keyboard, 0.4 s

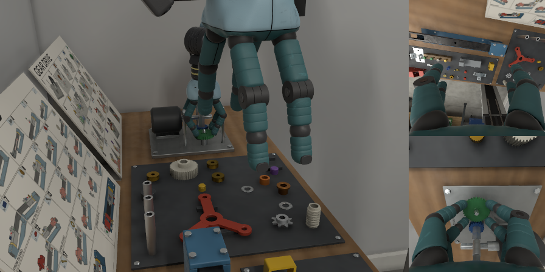R -8 381 947, 0 100 0, -99 0 -17, 30, tips 19 -24 131, 19 23 131, -19 23 131, -19 -23 131. L 36 130 338, 0 100 0, -31 0 95, 112, tips 19 66 131, 19 -66 131, -19 -66 131, -19 66 131. Base. Camera 1286, -1 39 92, 100 2 0

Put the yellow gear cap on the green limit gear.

R> d1 r10 q1 z5
